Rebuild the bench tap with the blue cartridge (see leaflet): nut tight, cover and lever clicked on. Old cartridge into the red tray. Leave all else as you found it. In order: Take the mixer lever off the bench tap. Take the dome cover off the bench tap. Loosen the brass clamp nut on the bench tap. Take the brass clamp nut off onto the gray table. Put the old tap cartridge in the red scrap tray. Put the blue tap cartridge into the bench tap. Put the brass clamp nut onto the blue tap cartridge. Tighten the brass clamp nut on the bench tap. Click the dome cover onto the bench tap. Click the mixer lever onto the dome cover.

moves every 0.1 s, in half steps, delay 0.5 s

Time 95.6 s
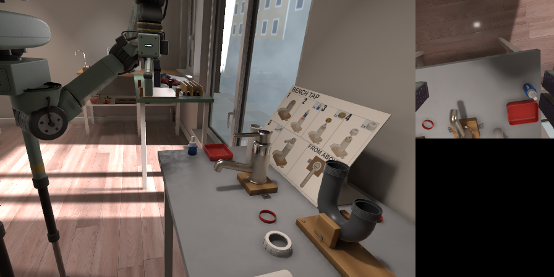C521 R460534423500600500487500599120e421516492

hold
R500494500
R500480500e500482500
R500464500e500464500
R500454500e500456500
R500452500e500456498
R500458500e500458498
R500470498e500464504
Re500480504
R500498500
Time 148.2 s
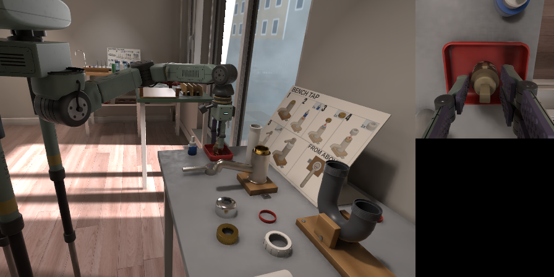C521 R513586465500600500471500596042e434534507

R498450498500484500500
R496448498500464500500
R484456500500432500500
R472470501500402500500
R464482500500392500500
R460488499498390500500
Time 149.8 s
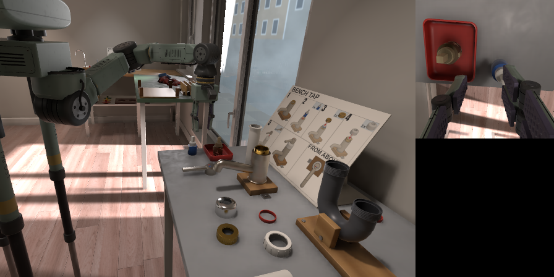C521 R495571464500600500417500445042e416518510

R500500500500498500500
hold
hold
R497518504
R493536507
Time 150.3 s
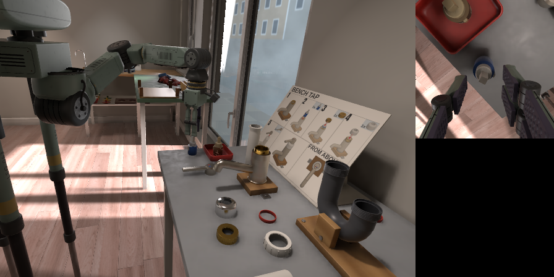C521 R490574464500600500465500406042e412518510

R495546507
R498544502
R500534500
R500522500
R500510500
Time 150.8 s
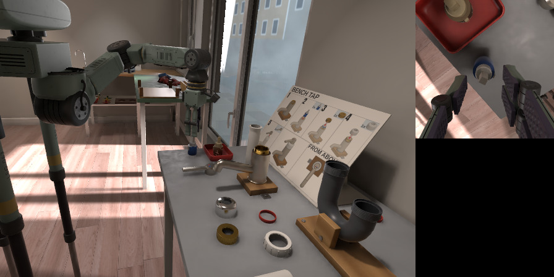C521 R489578464500600500465500406042e411519511

hold
R500500500
R500500500500500500460
R500500500500500500460
R500500500500500500460
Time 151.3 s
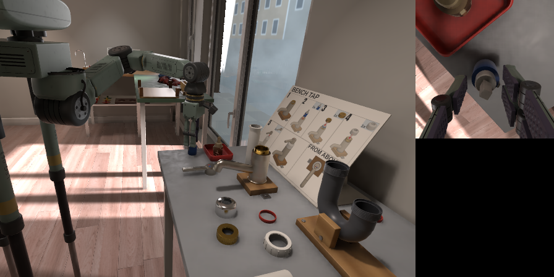C521 R489586465500600500465500406042e412523512

hold
hold
hold
hold
hold
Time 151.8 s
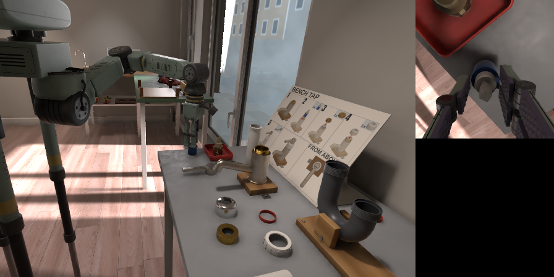C521 R489586465500600500465500406027e412523512

hold
hold
R502482498500502500500
R505464495500504500500
R524452479500508500500
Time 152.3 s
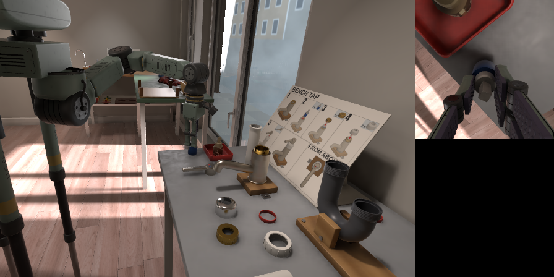C521 R489586465500600500465500406023e412523512

R543444459500512500500
R563444440500514500500e583486470
R574448429500516500500e603510466
R578454424500518500500e605504453
R579454422500518498500e598488440
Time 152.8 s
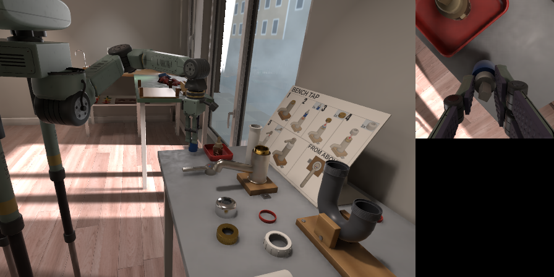C521 R492578462500600500461500408023e414520511

R580452424502518498500
R581452422502518498500
R581452422500518498500
R580452424500518498500
R574456429500516498500
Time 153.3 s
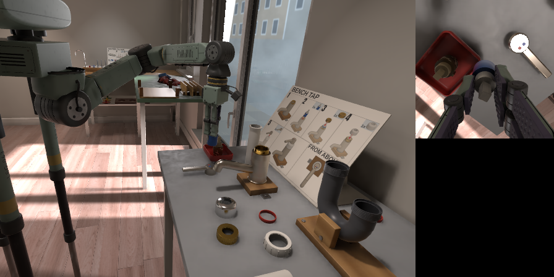C521 R511566444499600500448499415023e440518499

R567464438500514496500
R554480449500512496500
R542496463502510498500
R526508479
R511514493500504498500
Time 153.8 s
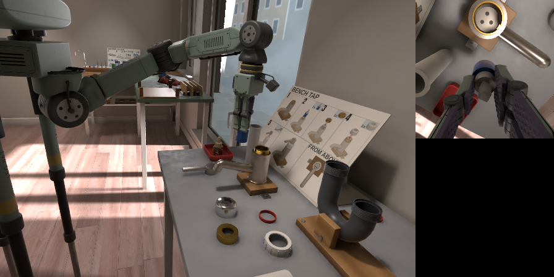C521 R532553423499600500435499424023e462514475

hold
R500502502
hold
hold
R500502500
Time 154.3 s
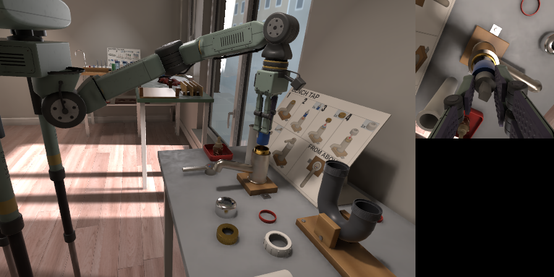C521 R541552414500600500429500430023e469514463

R498504502
R498510502
R500516500
R500518500
R500516500
R500516500
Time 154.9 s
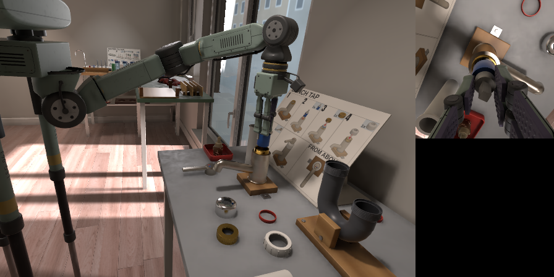C521 R541553415500600500429500430023e469515464

R500518500
R500520500
R500518500
R500518500
R500516500
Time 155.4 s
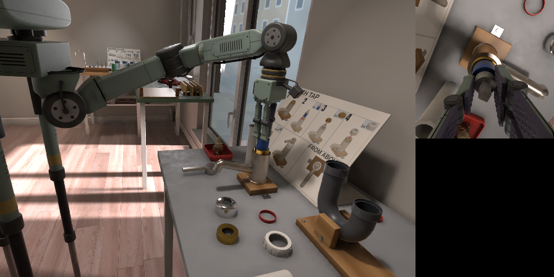C521 R541557415500600500429500430023e469517466

R500510500
hold
hold
R500502500500500500519
hold
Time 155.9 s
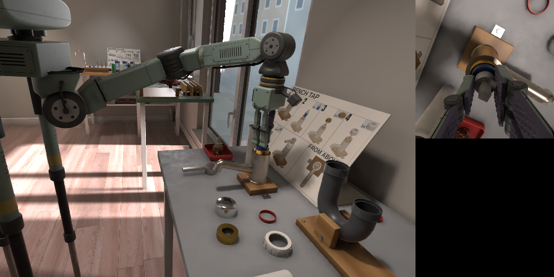C521 R541562415500600500429500430023e469519467

hold
hold
hold
hold
R500488500
R500470500
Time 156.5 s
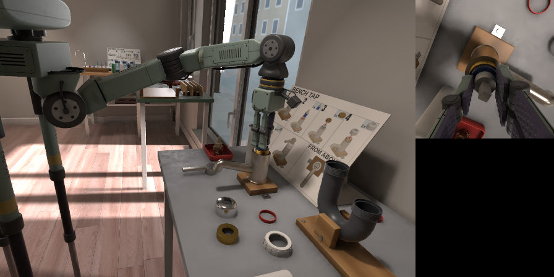C521 R541562415500600500429500430038e469519467

R498450498500498500500
R497438494500492502500
R492448481500482500519
R481470460500474500500
R468504435500464500500
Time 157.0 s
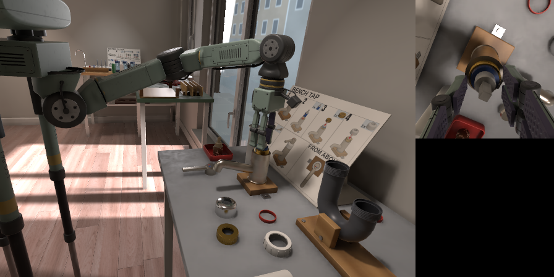C521 R541559415501600500429500430042e469518466

R462534414500452500500
R456556403500444500500
R452568401500440502500
R452572401500438500500e525532471
R454572401498440500500e528538466
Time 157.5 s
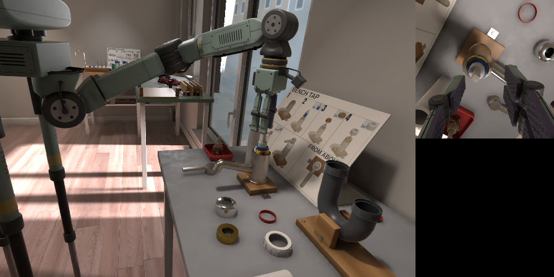C521 R538549409500600500440500420054e469512461

R454572403498440500500e523526459
R454574403498438500500e520516451
R460572414498444500500
R470562437498456500500
R479550460498468500500
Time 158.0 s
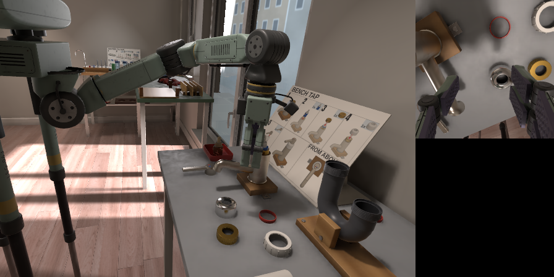C521 R525567380500600500495500400061e474517454

R492534481500480500500
R497520494500488500500
R500508498
hold
R500500500
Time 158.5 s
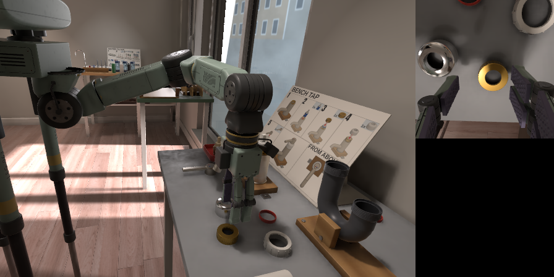C521 R516584360500600500538500407061e478521442

hold
R500506500
R498518500
R498528500
R500530502
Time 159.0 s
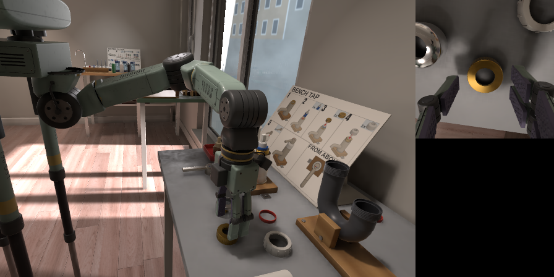C521 R515588359500600500545500411061e479522442

R500524500
R500516500
R500508500
hold
R500502500
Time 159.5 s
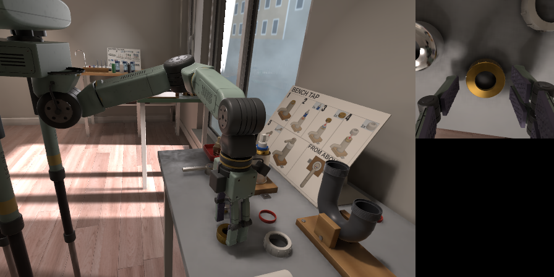C521 R515593359500600500545500411061e479524442

R500500500500500500460
R500500500500500500460
R500500500500500500460
R500500500500500500460
R500500500500500500460
R500500500500500500490
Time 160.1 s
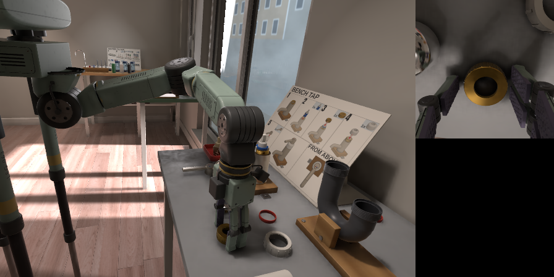C521 R515595359500600500545500411061e480525442

R500500500500500500490
R500500500500500500490
hold
hold
hold
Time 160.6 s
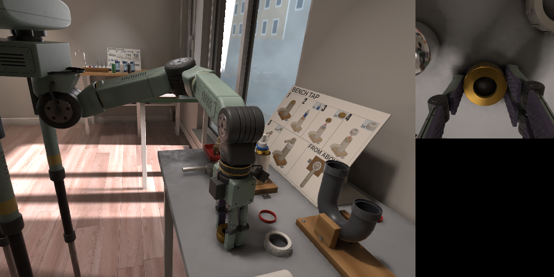C521 R515595359500600500545500411047e480525442

hold
R500480502500496500500
R505460509500488500500
R516438534500472500500
R529426559500456500500e487486542
R540420582500444500500e484488552
R545426593500440502500e478482553
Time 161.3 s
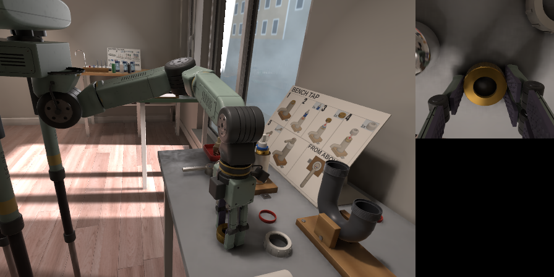C521 R515594359500600500546500411047e480524442

R548428597500440500500e482490549
R546428595500440500500e481488543
R546428599500440500500
R546428595502442502500
R545432591502444500500
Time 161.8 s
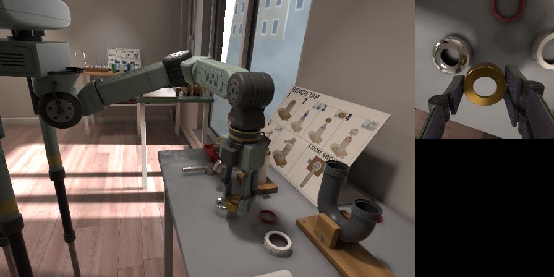C521 R522577373500600500574500433047e475519453

R540442584500448500500
R532458569500458500500
R526476553502468500500
R516498530502482500500
R508512515502488500500
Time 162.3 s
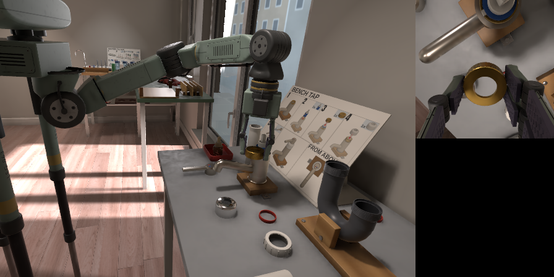C521 R534557400500600500599500483047e469512461

hold
hold
hold
R500502498
R502506498
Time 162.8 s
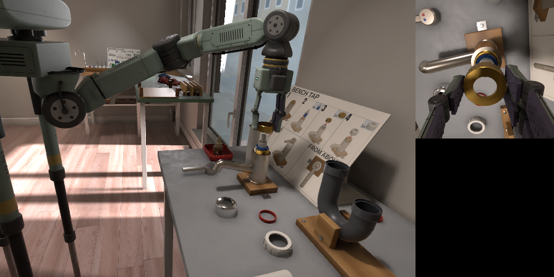C521 R541551415500600500599500515047e468510462

R500520498
R500532500
R500538500
R500536500
R500530500
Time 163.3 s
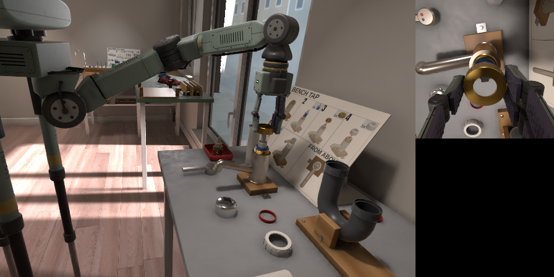C521 R542552414500600500599500516047e468511462

R500522500
R500518500
R500516502
R500512500
R500504498498500498500
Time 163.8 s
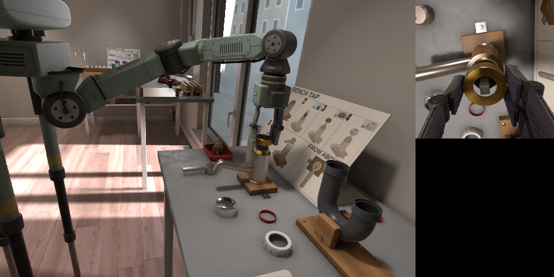C521 R542562414500600500599500515047e468514465

hold
hold
R500502500500528500500
R500502500500558500500
R500502500500582500500
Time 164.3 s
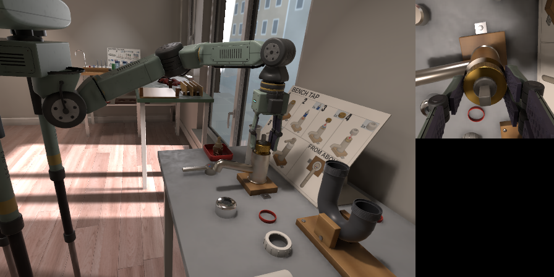C521 R541564415500600500599500516047e468515466

R500502500500600500500
R500502500500610500500
R500502500500610500500
R500502500500610500500
R500502500500610500500
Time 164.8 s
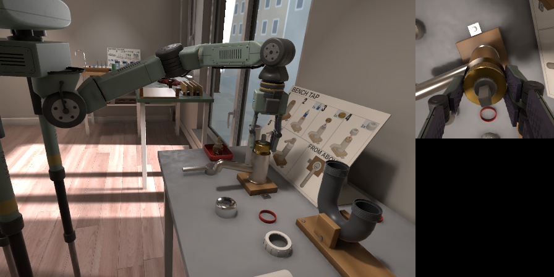C521 R541564415500600500598500478047e469517466

R500502500500608500500
R500502498500610500500
R500502498500610500500
R500502498500610500500
R500502498500612500500
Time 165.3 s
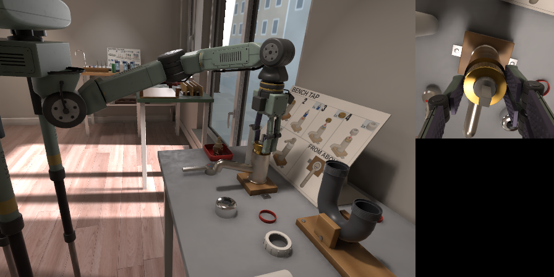C521 R541564415500600500532500405047e470521467

R500502498500610500500
R500502498500610500500
R500502498500610500500
R500502498500608500500e498496500
R500502498500610500500
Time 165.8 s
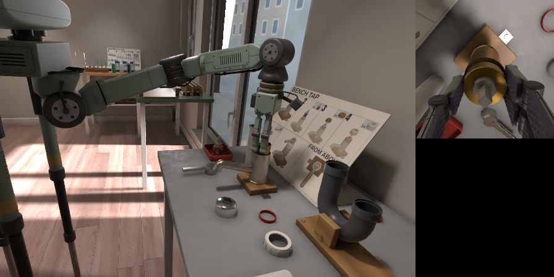C521 R541564415500600500435500424047e471525468

R500502498500608500500
R500502498500610500500
R500502498500610500500
R500502498500612500500e496492500
R500502498500610500500
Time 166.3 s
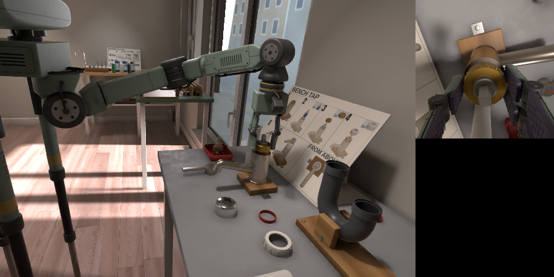C521 R542564415500600500401500516047e472526468

R500502498500606500500
R500502498500582500500
R500502498500552500500
R500502500500528500500
hold
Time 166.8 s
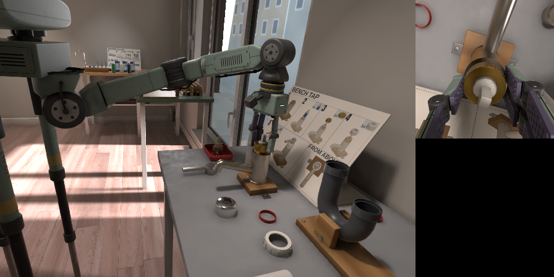C521 R542565415500600500463500593047e472526467

hold
R500502500500500500511
hold
hold
hold
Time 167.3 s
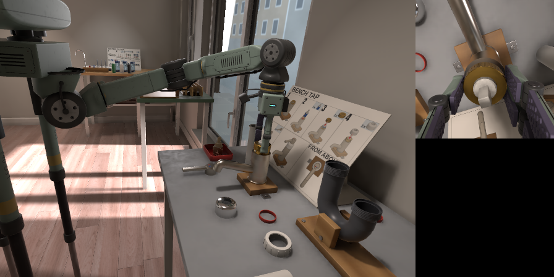C521 R542565415500600500507500600047e472527467

R500500500500494500500
R498500500500472500500
R498500500500446500500
R500500500500418500500
R500500500500398500500
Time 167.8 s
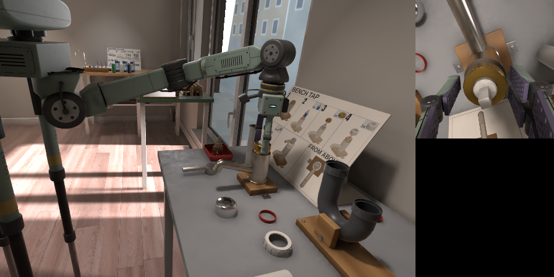C521 R542565415500600500507500600058e472527467

R500500500500392500500
R500498500500390500500
R500498500500392500500
R500500500500392500500
R500500500500392500500
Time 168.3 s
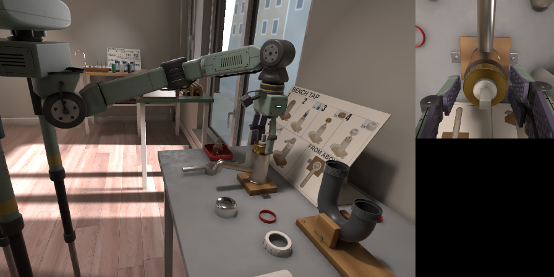C521 R541565415500600500442500581058e472526468

R500500500500390500500e492478499
R500500500500392500500
R500500500500390500500
R500500500500390500500
R500500500500392498500
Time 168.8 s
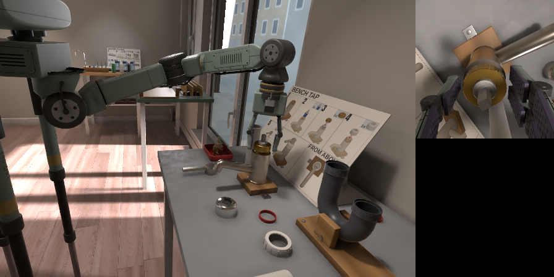C521 R541565415500600500400500493058e470522467

R500500500500388500500
R500500500498390500500
R500500500500392500500e500498500
R500500500500390500500
R500500500500390500500e498494498
